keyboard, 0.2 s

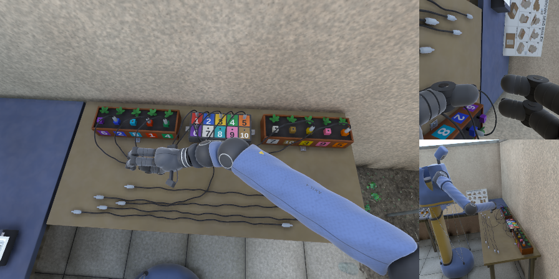R -253 724 226, -92 39 -1, -39 -92 5, 23, tips 0 -23 158, 15 22 160, -15 22 160. Base. Camera 927, -1 91 41, 100 1 0

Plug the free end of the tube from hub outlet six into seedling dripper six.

> a31 f3 s9 i10 q11 l7
